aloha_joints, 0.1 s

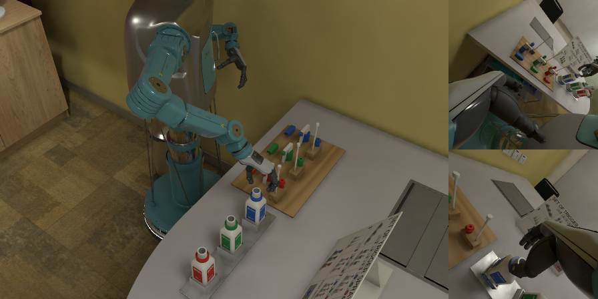R joints 1 103 -34 122 30 -34 84, 379 -458 192, 0 0 -100, 97 -23 0, 47, tips 15 16 124, 21 77 125, 4 78 125. L joints -35 13 15 134 76 -82 35, 190 133 183, -32 -92 -22, -80 14 58, 96, tips 15 12 123, 21 -106 124, 4 -106 125. Torso joints 366. Base. Camera 428 -1448 1281, -12 71 -69, 99 16 -1
[-0.619, 0.219, 0.265, 2.340, 1.328, -1.424, 0.608, 1.00, 0.015, 0.012, 0.123, 0.021, -0.106, 0.124, 0.004, -0.106, 0.125, 0.014, 1.794, -0.594, 2.133, 0.515, -0.596, 1.472, 0.49, 0.015, 0.016, 0.124, 0.021, 0.077, 0.125, 0.004, 0.078, 0.125, 0.366, 0.000, 0.000, 0.000]

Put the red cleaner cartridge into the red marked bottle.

[-0.619, 0.219, 0.265, 2.344, 1.327, -1.424, 0.612, 1.00, 0.015, 0.012, 0.123, 0.021, -0.106, 0.124, 0.004, -0.106, 0.125, -0.060, 1.739, -0.370, 2.203, 0.641, -0.798, 1.392, 0.38, 0.015, 0.021, 0.124, 0.021, 0.072, 0.125, 0.004, 0.072, 0.125, 0.365, 0.000, 0.000, 0.000]
